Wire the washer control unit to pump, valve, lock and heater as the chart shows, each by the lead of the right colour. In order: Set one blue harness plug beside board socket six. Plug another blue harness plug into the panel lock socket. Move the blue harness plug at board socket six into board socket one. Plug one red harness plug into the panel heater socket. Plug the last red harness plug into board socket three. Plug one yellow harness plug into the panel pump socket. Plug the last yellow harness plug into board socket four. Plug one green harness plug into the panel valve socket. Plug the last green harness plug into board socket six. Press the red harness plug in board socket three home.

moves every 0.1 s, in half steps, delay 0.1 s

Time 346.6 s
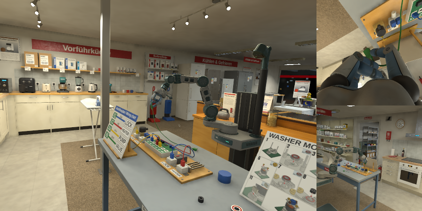C509 R489556613446580473444442441000t500521629i517500655m500481596r483500655e595501636

R473540389459528512500
R473538389469520511500
R473538389481514507500
R474544390
R475550392
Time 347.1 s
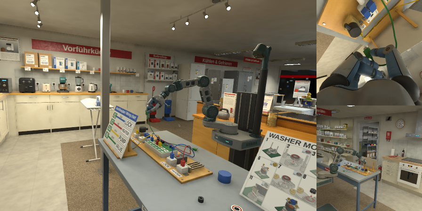C509 R481565586435568465441427466000t500521629i517500655m500481596r483500655e590502626

R479560399498500501500
R483568411e456526452
R491578433
R498582457
R503576473
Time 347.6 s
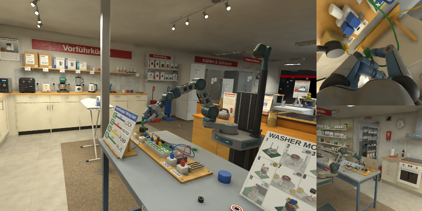C509 R477582567435568465441426466000t500521629i517500655m500481596r483500655e580508614

R502566483
R500552493
R501538497
R502520499
hold
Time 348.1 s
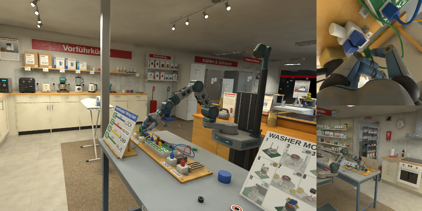C509 R477594564435568465442426466000t500521629i517500655m500481596r483500655e575511611

hold
hold
R503504501500498504500
R504508500500496507500
R504512500
R503514501
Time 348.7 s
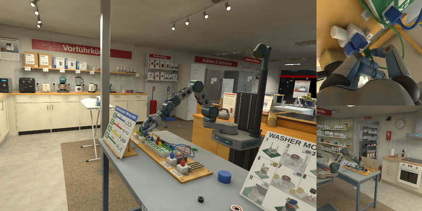C509 R478596564434565464444424465000t500521629i517500655m500481596r483500655e575512611

R500512500500498500500
R500510500
R498510501
R499512498
hold
